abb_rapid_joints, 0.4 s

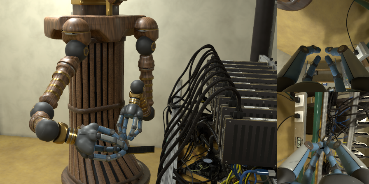R joints 58 53 -46 65 106 -85 -27, 810 -432 857, 41 86 -31, 75 -11 65, 3, tips 0 -10 179, 11 0 178, 0 12 179, -13 1 179. L joints -71 -7 24 140 8 -104 -52, 384 -107 688, 27 -42 -87, 28 89 -35, 28, tips 0 24 179, 24 0 179, 0 -24 179, -24 0 179. Torso joints 148. Camera 1798 -1111 1392, -77 58 -25, 60 80 2
T_ROB_R: MoveAbsJ [57.5,52.9,-45.7,65.1,106.0,-85.5,-26.9], vmax, fine, tool0;
T_ROB_R: g_MoveTo 2.5;
T_ROB_R: Set_thumb [0.0,-10.0,179.0];
T_ROB_R: Set_index [11.4,0.2,178.1];
T_ROB_R: Set_middle [-0.3,12.1,178.7];
T_ROB_R: Set_ring [-12.6,0.8,178.7];
T_ROB_L: MoveAbsJ [-70.9,-6.5,24.4,140.0,8.1,-104.1,-51.7], vmax, fine, tool0;
T_ROB_L: g_MoveTo 28.2;
T_ROB_L: Set_thumb [0.0,24.0,178.8];
T_ROB_L: Set_index [23.6,-0.1,179.0];
T_ROB_L: Set_middle [0.2,-23.8,178.6];
T_ROB_L: Set_ring [-23.6,0.1,179.1];
Set_torso [147.8];

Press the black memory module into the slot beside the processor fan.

T_ROB_R: MoveAbsJ [57.7,55.0,-44.9,67.4,107.0,-85.8,-22.9], vmax, fine, tool0;
T_ROB_R: g_MoveTo 0.0;
T_ROB_R: Set_thumb [-2.0,11.0,165.2];
T_ROB_R: Set_index [-17.6,4.2,156.1];
T_ROB_R: Set_middle [8.6,-15.9,158.7];
T_ROB_R: Set_ring [12.4,-12.1,161.7];
T_ROB_L: MoveAbsJ [-70.8,-6.0,24.5,140.3,8.1,-104.9,-51.9], vmax, fine, tool0;
T_ROB_L: g_MoveTo 28.0;
T_ROB_L: Set_index [23.7,-0.1,178.9];
T_ROB_L: Set_middle [0.2,-23.9,178.6];
T_ROB_L: Set_ring [-23.7,0.1,179.1];
Set_torso [105.3];
